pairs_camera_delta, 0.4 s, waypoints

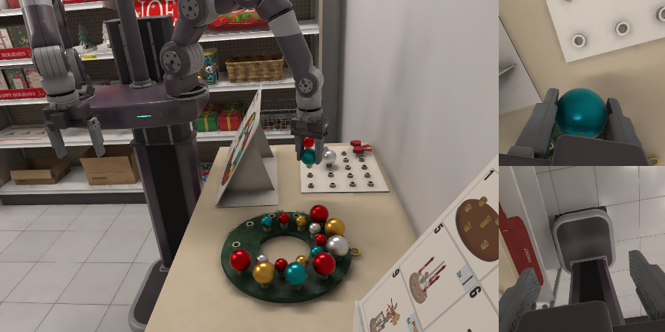R -427 -38 917, 8 88 46, -99 3 11, 94. L 176 -26 1059, 8 88 47, 85 19 -50, 48. Base. Camera 616, -8 -88 -46

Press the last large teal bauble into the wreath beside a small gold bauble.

R: position x=+0 y=+0 z=+0 rotation rx=+0.0 ry=+0.0 rz=-0.1 | L: position x=-51 y=+82 z=-101 rotation rx=-0.5 ry=+0.0 rz=+0.2 grip=-9 | base forward=+0 left=+0 turn_left=+0.0
